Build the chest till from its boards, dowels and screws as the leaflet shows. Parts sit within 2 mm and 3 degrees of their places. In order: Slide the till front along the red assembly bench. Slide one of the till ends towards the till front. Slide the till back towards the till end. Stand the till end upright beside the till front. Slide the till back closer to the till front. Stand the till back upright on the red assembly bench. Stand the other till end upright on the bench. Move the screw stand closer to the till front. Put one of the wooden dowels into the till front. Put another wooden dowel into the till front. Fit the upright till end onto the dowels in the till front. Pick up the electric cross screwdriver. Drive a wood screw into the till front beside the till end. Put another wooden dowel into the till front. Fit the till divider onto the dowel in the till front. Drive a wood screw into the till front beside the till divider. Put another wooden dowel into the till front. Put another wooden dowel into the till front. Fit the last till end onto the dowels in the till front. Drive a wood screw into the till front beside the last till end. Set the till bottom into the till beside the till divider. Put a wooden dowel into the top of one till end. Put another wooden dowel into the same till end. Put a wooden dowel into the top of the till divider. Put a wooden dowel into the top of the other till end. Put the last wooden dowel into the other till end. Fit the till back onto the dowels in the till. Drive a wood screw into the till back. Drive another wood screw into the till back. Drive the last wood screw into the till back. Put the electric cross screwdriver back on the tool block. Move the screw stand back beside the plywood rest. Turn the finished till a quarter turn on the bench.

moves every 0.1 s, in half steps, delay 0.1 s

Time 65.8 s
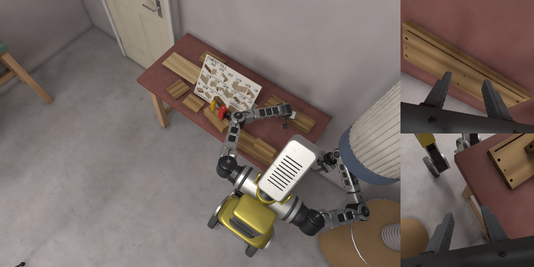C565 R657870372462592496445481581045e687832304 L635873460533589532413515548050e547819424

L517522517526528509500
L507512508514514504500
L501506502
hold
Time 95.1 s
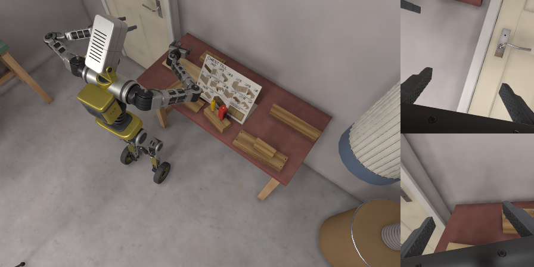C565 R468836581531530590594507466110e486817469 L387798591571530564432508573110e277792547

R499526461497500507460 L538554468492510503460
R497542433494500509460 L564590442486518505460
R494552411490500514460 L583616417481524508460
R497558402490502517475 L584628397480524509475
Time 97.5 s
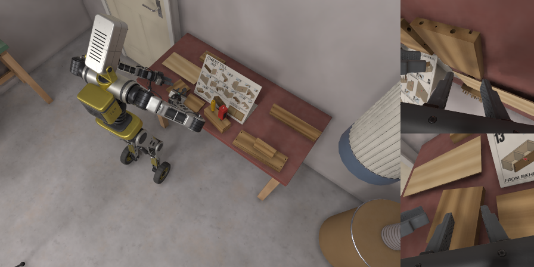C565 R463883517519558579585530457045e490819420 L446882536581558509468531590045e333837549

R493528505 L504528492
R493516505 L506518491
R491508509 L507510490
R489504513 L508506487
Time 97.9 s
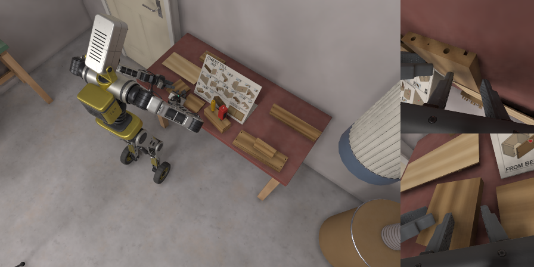C565 R461889518519558579585530457045e488824422 L448889533582557508469531590045e335841545

R489504513e500506517 L510506486
R489504513 L513506484
R488504514 L513506481
R486504515 L515506480
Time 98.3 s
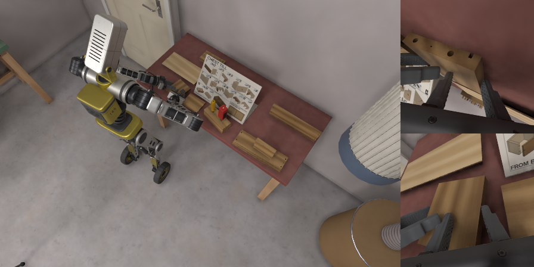C565 R460889519521558578584529455047e488825424 L448889533581558510467530590047e336841544

hold
R486504515502494503500 L515504480
hold
hold
R486502515
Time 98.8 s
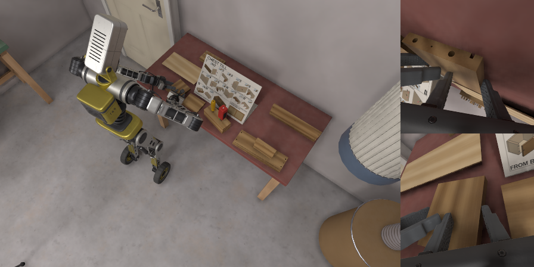C565 R460889519522559578584529454047e488825425 L448889533580558512466529589047e336842543

R484500516 L518500477
R483494517 L517494476
R484484519 L517484476
R482472520502492506500 L519472474494508499500
R479462519501492509500 L518462473490506500500
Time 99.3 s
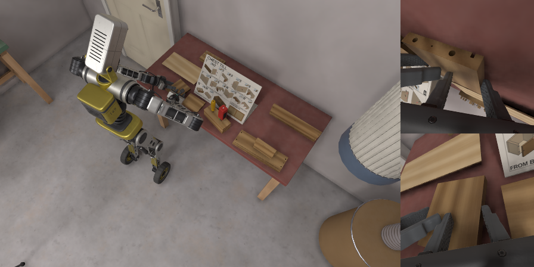C565 R461889519523560577584528454047e488825425 L449888533580559512465529589047e337841544

R477456519498492514500 L515456472485506503500
R473452521492490520500 L513454474481506508500
R473452524490490524500 L510452473478506513500
R470452524488490528500 L508450473473506517500
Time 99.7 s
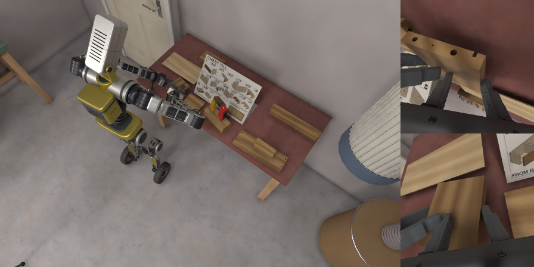C565 R460880520517568571582531451048e492817427 L448880534573567510459532586048e341833551

R466452524486488532500 L504452475470506516500
R461454528484488533500 L501454477468504518500
R456458528483490534500 L495458479467504519500
R454460528483490534500 L493462480467504519500
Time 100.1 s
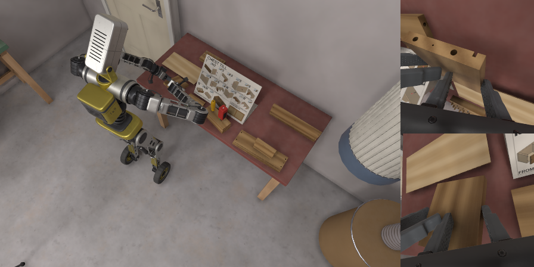C565 R458873521503580560577536448048e495811430 L446873535561579500452537579048e344825556

R452464529484490533500 L490466483467504519500
R454468528484492533500 L487468485467502519500
R454470528483492534500 L484472487466502517500
R454474528483492534500 L483476490466500517500
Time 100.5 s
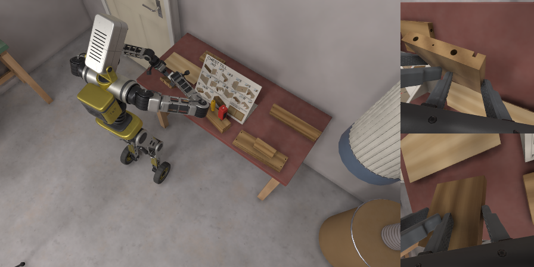C565 R453867524485589544571541442048e497807438 L440867537545588485442542570048e345817560

R454478528484494533500 L481482491466500517500
R456482524483494532500 L483484493466500517500
R457486523482496533500 L481486494467498519500
R460490523480496531500 L482488496467498519500
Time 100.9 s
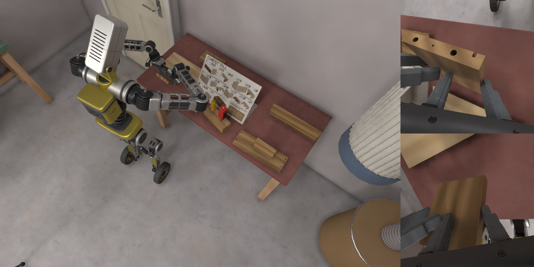C565 R446864526465590526564543436047e496807447 L433864539529590467432544559047e345814561

R463494524479496529500 L484494494467496519500
R465496523478498531500 L487500495467496519500
R468502520478498531500 L489504495467496519500
R471508518479498529500 L493508493467496519500
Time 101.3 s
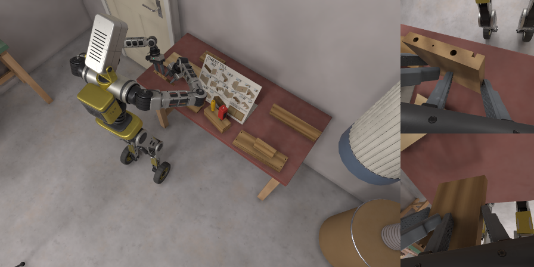C565 R441863529448585506558541429047e493810458 L427863541515585449422542547047e348814561

R473514517478498528500 L499512491468496518500
R476520517480500527500 L503518490470496516500
R477524516483500522500 L506522488475496513500
R479526515488500518500 L511526485480496507500
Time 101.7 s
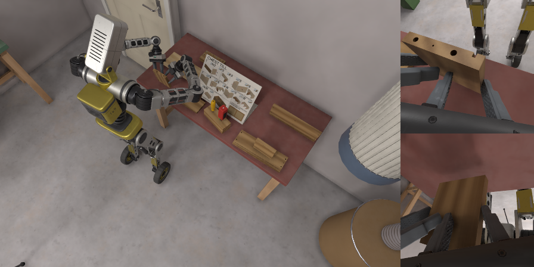C565 R438867531433574489553536423047e488815467 L424867543502574433414536537047e355817557

R479526515495502513500 L516526484485496503500
R480524514 L517522483
R480516514503504505500 L519516482
R479510515 L519508482
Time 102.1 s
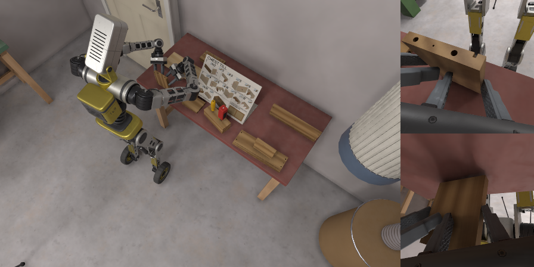C565 R437873532429568482552533421047e483819472 L423874543498568427411532533047e361819553

R479504515 L519506482
hold
hold
R482500513 L516502484
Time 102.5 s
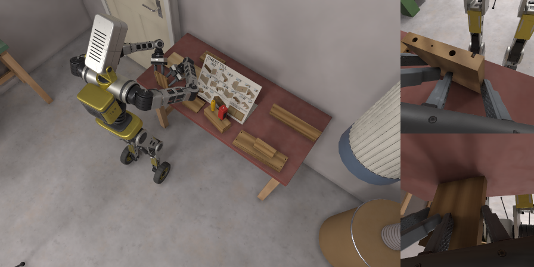C565 R437875532429568481552532421048e482820473 L423875543497568427411532533047e363819552

R485500510 L512500486
R492500506 L506500491
R500498500 L500498497495498493500
R507496493 L492494503
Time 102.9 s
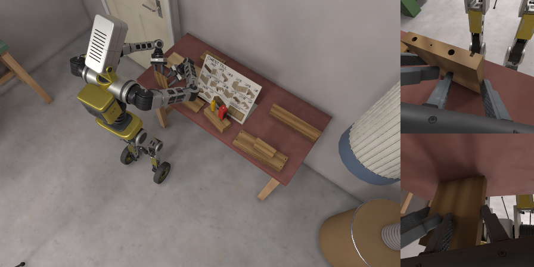C565 R438875531428567482551534421045e483820471 L423875543499567426412534532045e361820553

R514490485502504503500 L484488512
R521474481 L478472518
R522458482 L478458518
R517454486 L482458513
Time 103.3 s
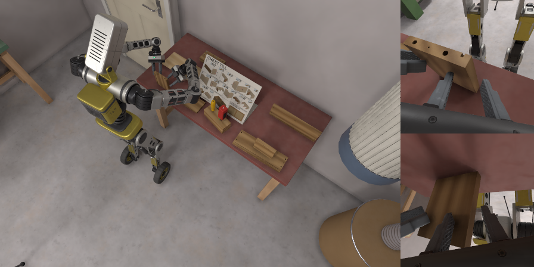C565 R441871528427567484549535420045e486819467 L419871546500567425412535532045e357819555

R509462489 L489464508
R504480495 L495478503
hold
R500500500
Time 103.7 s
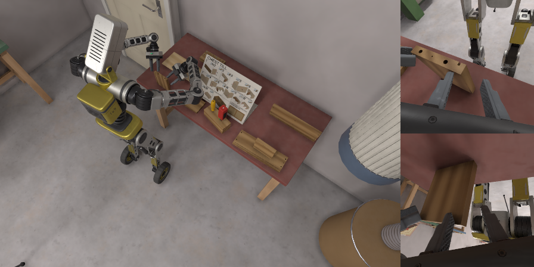C565 R443864526427567484549535420045e489816464 L417864547500567425412536532045e353817558

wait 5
L501500502
hold
hold
hold
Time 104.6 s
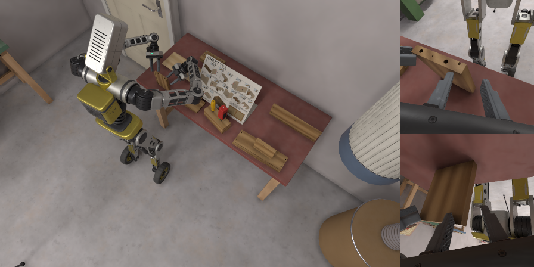C565 R443864526427567484549535420045e489816464 L417864548500566425412536532045e353817558

R500480500 L498482501
R500460497e512478496 L493462505501498502500
R499450488503500490500 L476444517505490511500e466470524
R495452476503500480500 L454438528511478522500
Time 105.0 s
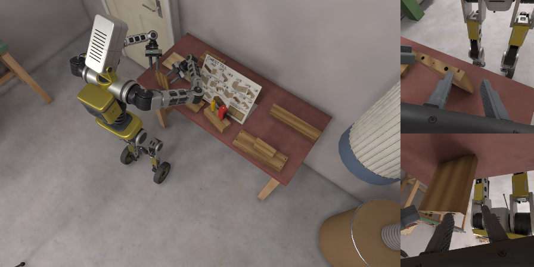C565 R443859526428567484550535420045e490814463 L416859548500567426411534530045e351816559

R489468464507500468500 L423446540517464534500
R486488453509500457500 L397460551522450545500
R489492449510500451500 L387468558526442548500e389452520
R493486449510498449500 L389470561526438548500
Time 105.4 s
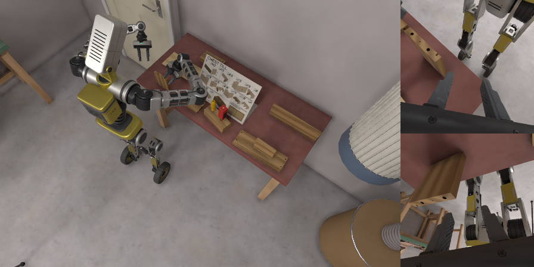C565 R440852515453588490559522422045e496804455 L394847560501580440400500497045e327805566

R496478449510498449500 L389468564526436543500
R500470451510500451500 L387464565526434540500
R503466456509500457500 L390462566527432538500
R505468465506500464500 L391460565526430533500
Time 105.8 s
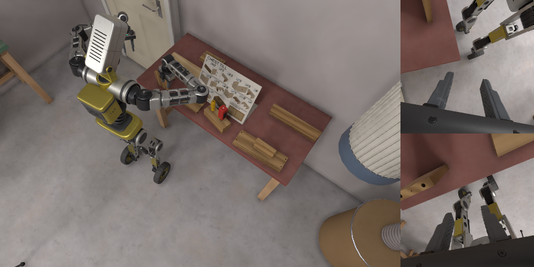C565 R440847506485599497564507424045e497798454 L372840572502590456415478452045e310797565

R504480478504500478500 L388456567526428530500
R500492490500500490500 L387454568527426525500e428464468
R499500496 L388450570527426520500e432466463
R499500498 L386446571527426518500
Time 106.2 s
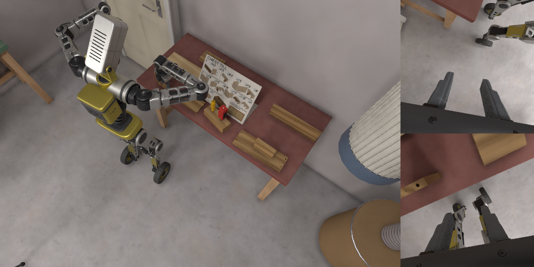C565 R440844502500600500565500424045e497795457 L347830587501597476460479411045e292790558

R500500500500500500500 L389442571526426513500
L399442569524428510500
L423454554519444506500
L449470536514464502500
